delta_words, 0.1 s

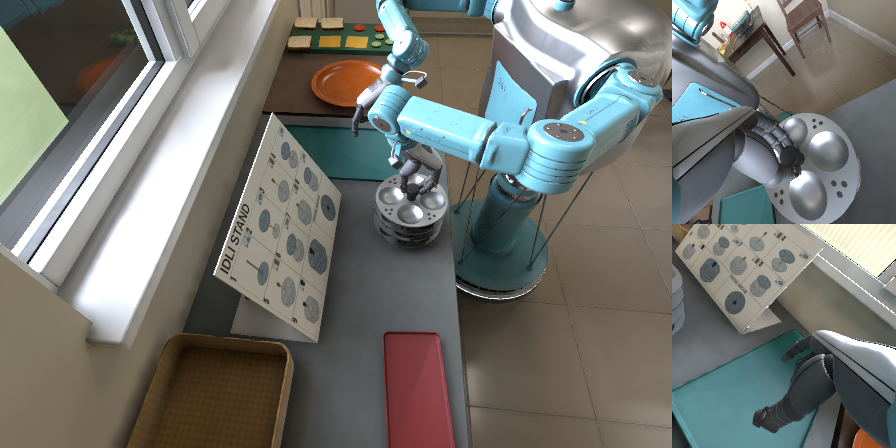R 74 704 859, 3 99 -17, -98 -1 -21, 52, tips 18 -4 123, 21 93 125, 6 34 76. L 152 661 598, -19 98 -3, -96 -19 -18, 24, tips 16 -27 124, 24 -67 125, 6 -65 124. Base. Camera 810, -3 80 60, 100 3 0

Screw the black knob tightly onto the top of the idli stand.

R near 1 close 1t500500500i500500500m500500500 L right 1 down 2 near 2 tipnear 1 cw 12 close 15t503476492i499511497m500509497 B500500500
